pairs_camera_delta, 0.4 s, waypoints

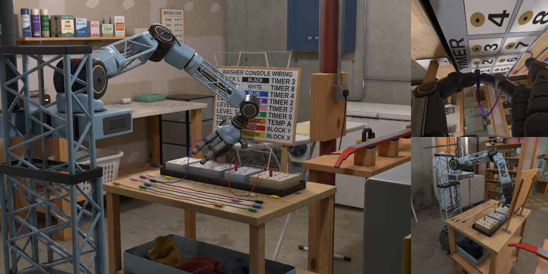R 36 81 2660, -53 74 41, -64 -3 -77, 3, tips 0 -17 159, 30 94 176, 0 9 164, -30 94 176. Base. Camera 607, -1 -99 -16

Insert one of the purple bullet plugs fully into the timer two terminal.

position x=+0 y=+7 z=+1 rotation rx=+0.0 ry=+0.0 rz=+0.0 grip=-3 thumb thumb_x=+0 thumb_y=+14 thumb_z=-9 index index_x=+0 index_y=+0 index_z=+0 middle middle_x=+0 middle_y=-24 middle_z=-17 ring ring_x=+0 ring_y=+0 ring_z=+0 | base forward=+0 left=+0 turn_left=+0.0
